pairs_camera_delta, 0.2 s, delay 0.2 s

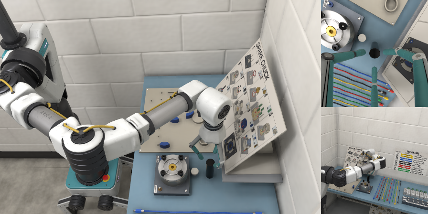R 180 181 1068, 9 64 76, 99 3 -14, 49, tips 0 -31 199, 27 15 199, -27 15 199. Base. Camera 1073, -9 -64 -76

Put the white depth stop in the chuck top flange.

position x=+1 y=+6 z=+8 rotation rx=-0.1 ry=+0.2 rz=-0.2 grip=+1 thumb thumb_x=+0 thumb_y=+1 thumb_z=+0 index index_x=+0 index_y=+0 index_z=+0 middle middle_x=+0 middle_y=+0 middle_z=+0
